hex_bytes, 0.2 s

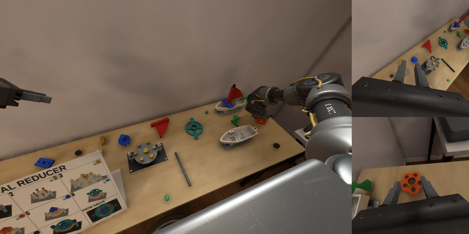R 544 642 590, 65 65 38, 51 0 -86, 53. L -429 297 345, 32 77 56, 87 0 -49, 23. Base. Camera 711, 0 75 66, 100 0 0

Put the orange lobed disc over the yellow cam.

7CE7FF89180080080084C800800800800800800CA7800800800
